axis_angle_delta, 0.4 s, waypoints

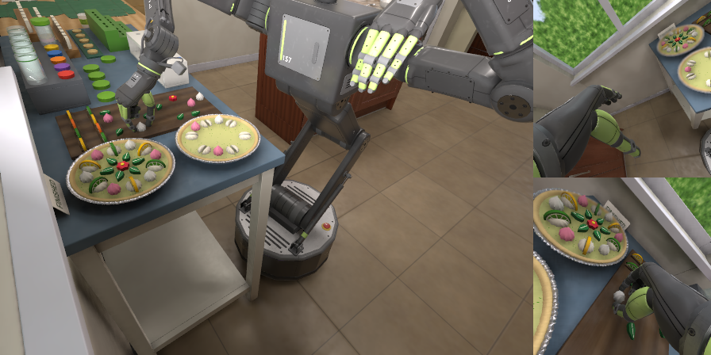R 531 -184 887, 1 -1 -100, 100 -2 1, 13, tips 15 27 124, 15 67 125, 7 44 74, -10 40 66, -21 39 60. L 297 308 1146, 0 0 -100, -100 0 0, 96, tips 15 12 123, 21 -106 124, 4 -106 125, -13 -107 122, -28 -104 102. Base. Camera 809 503 1339, -57 -47 -68, -69 72 8

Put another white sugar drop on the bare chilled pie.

right position: 0.0 0.0 0.2; rotation: -0.53 0.85 0.03 0.6; gripper: 0.0; thumb: 0.0 0.5 0.0; index: 0.0 -0.6 0.0; middle: 0.0 0.0 0.0; ring: 0.0 0.0 0.0; little: 0.0 0.0 0.0
left position: 0.1 0.0 0.0
base: -0.1 0.0 0.0
